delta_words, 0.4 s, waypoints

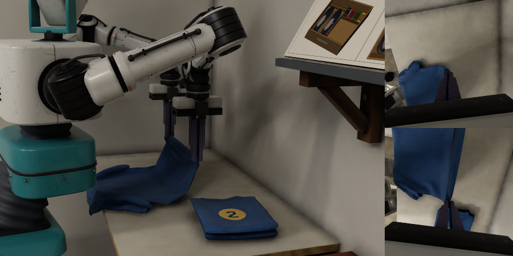R 17 356 1269, 0 100 -1, 95 0 31, 6. L -71 356 1545, -1 100 0, 95 1 30, 4. Base. Camera 489, 0 21 98, 100 -2 0

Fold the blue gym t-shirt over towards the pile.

R right 29 down 42 away 9 tipaway 0 open 1 L right 29 down 41 away 9 tipaway 0 close 3 B500500500
